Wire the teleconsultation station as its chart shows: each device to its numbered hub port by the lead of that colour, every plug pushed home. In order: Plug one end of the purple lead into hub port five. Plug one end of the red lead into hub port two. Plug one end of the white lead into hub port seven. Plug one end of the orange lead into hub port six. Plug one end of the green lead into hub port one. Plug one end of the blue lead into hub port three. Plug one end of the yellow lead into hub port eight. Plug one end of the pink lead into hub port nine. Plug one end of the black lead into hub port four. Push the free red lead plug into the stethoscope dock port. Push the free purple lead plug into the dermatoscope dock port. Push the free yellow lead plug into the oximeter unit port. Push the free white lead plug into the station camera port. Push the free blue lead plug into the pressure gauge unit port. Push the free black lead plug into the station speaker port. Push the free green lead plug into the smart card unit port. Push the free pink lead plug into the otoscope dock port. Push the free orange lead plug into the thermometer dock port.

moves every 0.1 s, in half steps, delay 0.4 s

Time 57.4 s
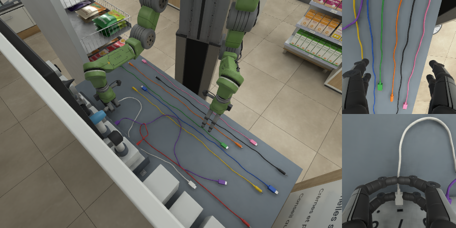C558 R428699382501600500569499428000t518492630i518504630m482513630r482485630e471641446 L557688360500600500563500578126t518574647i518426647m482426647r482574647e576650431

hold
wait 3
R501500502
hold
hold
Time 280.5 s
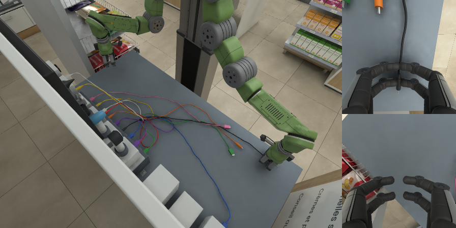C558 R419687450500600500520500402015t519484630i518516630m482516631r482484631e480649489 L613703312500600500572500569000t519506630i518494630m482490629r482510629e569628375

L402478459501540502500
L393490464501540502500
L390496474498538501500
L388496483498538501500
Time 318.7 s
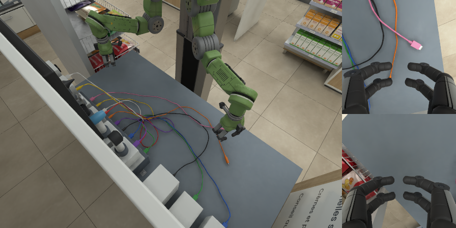C558 R419687450500600500520500402015t519484630i518516630m482516631r482484631e480649489 L567688337503600492591500542027t518524630i518481629m482481629r482519629e542631415

L501510520504462502500
L501510520503462503500
L500510518503464503500
L500510518501464502500
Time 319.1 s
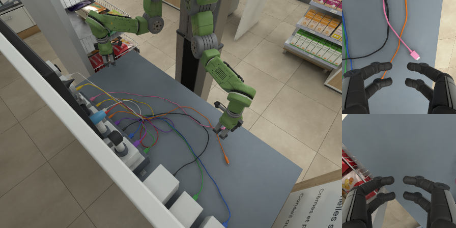C558 R419687450500600500520500402015t519484630i518516630m482516631r482484631e480649489 L567688341504600495576500565028t518522631i518479630m482479631r482521630e541632417

L501510517501462502500
L501510520501462504500
L501510520501464504500
L501510520501464502500e495500512
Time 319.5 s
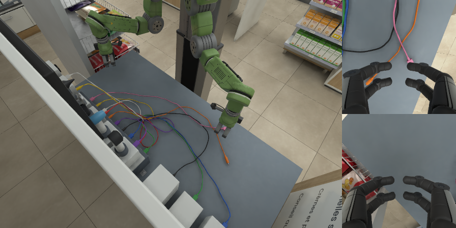C558 R419687450500600500520500402015t519484630i518516630m482516631r482484631e480649489 L566690345503600498556500583028t518522631i518478630m482478631r482521630e540633419

L500510518501464502500e495498512
L500508516500466503500e495500509
L500508513500472503500e495502509
L500506510501482502500
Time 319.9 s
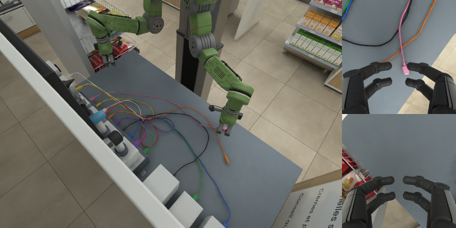C558 R419687450500600500520500402015t519484630i518516630m482516631r482484631e480649489 L566693349501600499531500595028t518522631i518478630m482478631r482521630e539634421

hold
hold
hold
hold
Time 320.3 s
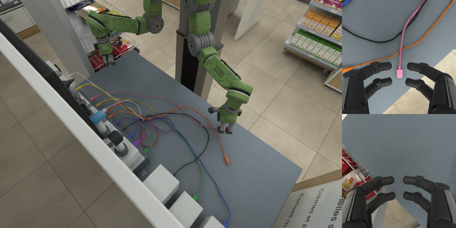C558 R419687450500600500520500402015t519484630i518516630m482516631r482484631e480649489 L566694352500600500509500600028t518522631i518478630m482478631r482521630e538634424

hold
L503514500
L503530500497498500500
L502540499
L502542499t500496500i500502500m500503500r500498500
L500538500t500494500i500505500m500505500r500496500
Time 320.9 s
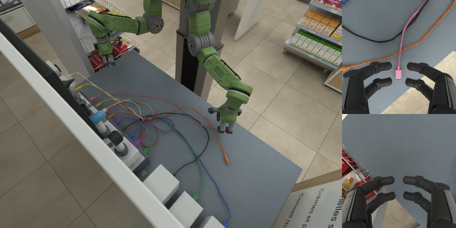C558 R419687450500600500520500402015t519484630i518516630m482516631r482484631e480649489 L566695352500600500507500600028t518522631i518478630m482478631r482521630e538634424

L501530502m500505500r500496500
L501516502t500497500i500505500m500505500r500496500
Lt500498500i500504501m500505500r500496501
Lt500498500i500499502m500505500r500496501
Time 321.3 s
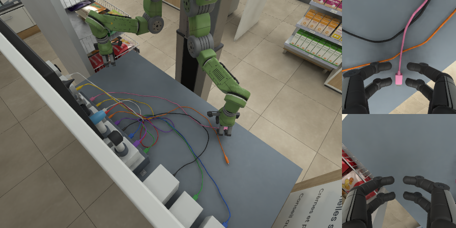C558 R419687450500600500520500402015t519484630i518516630m482516631r482484631e480649489 L566702352500600499506501600027t518521631i518478630m482479631r482521630e538636424

Lt500497500i500498501m500502500r500500501
Lt500496500m500500499r500501499
Lt500496500i500499501m500500499
Lt500496500i500499502
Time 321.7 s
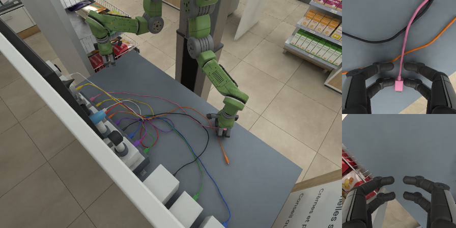C558 R419687450500600500520500402015t519484630i518516630m482516631r482484631e480649489 L566706352500600499506501600017t518516631i518483629m482485631r482517630e538637424

Lt500497500i500499502
Lt500497500
Lt500497500
Lt500497500
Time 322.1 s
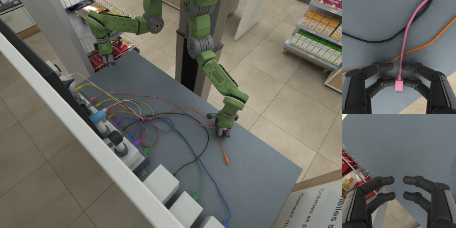C558 R419687450500600500520500402015t519484630i518516630m482516631r482484631e480649489 L566706352500600499506502600014t518512631i518481629m482485631r482517630e538637424

hold
Lt500497500
hold
Lt500497500
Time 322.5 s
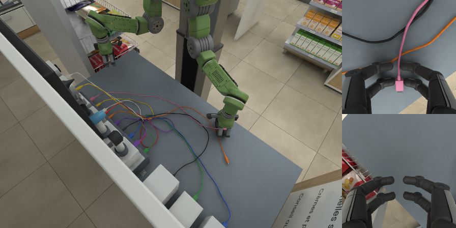C558 R419687450500600500520500402015t519484630i518516630m482516631r482484631e480649489 L566706352500600498506502600011t518508631i518481629m482485631r482517630e538637424

Lt500497500
L501502502t500497500
L501494502t500497500
L501482502t500494495i500511496m500513493r500487494
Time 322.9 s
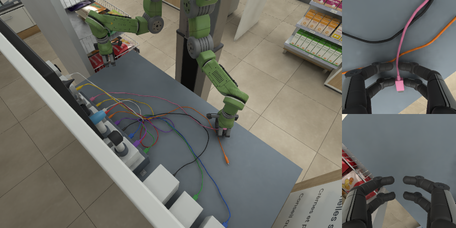C558 R419687450500600500520500402015t519484630i518516630m482516631r482484631e480649489 L566706352500600498506502600007t518505631i518481629m482485631r482517630e538637424

L501466502t500488489i500523487m500524485r500477486
L500460503t500484485i500528480m500530478r500471479
L498472501t500485487i500525483
Lm500527481
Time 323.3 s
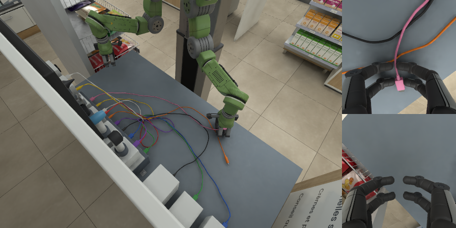C558 R419687450500600500520500402015t519484630i518516630m482516631r482484631e480649489 L566705352500600499506501600005t518502631i518481630m482485631r482517630e538637424

Lm500527481
Lr500471480
L503500500
hold
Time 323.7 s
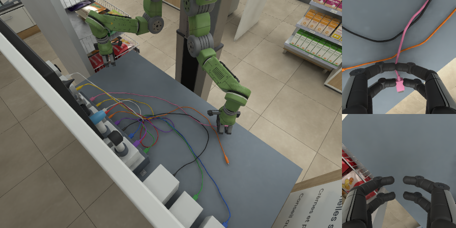C558 R419687450500600500520500402015t519484630i518516630m482516631r482484631e480649489 L566699352500600499506501600000t518499628i518487628m482489628r482516630e538636424

Lr500471479
Lt500485487
L492492494500506500500
L471472474500516500500
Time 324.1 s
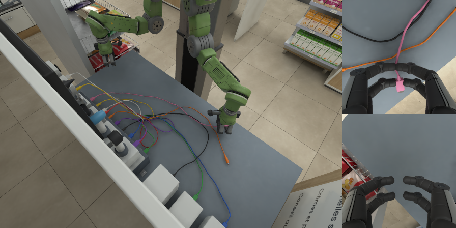C558 R419687450500600500520500402015t519484630i518516630m482516631r482484631e480649489 L566699352500600499506501600000t518499628i518487628m482488628r482515630e538636424

L452452457500528500500
L438438447500534500500
L430434446500538500500
L425434450501540502500m500528481
L422436453501540502500
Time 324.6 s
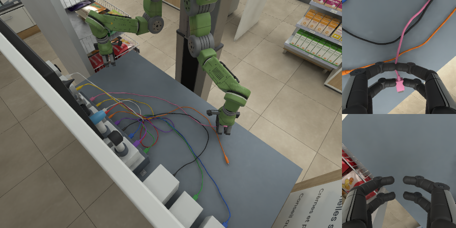C558 R419687450500600500520500402015t519484630i518516630m482516631r482484631e480649489 L564696350500600499512501599000t518499628i518487628m482488628r482515630e539635423

L420434457500538503500e499468452
Re501496502 L417434462500538503500t500486488r500470479e495464453
Re500500500 L416436463500538503500e489464452
L414438467500538503500
